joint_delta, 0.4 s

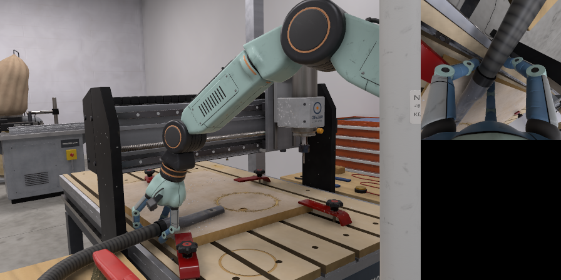R joints -61 50 73 -4 31 5, 310 639 39, 12 37 -92, 51 77 38, 50, tips 0 -32 147, 29 17 147, -29 17 147. Torso joints 285. Camera -453 334 359, 97 20 -13, 20 -98 -3

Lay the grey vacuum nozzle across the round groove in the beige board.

R500500500500500500489t500500500i492495500m508495500
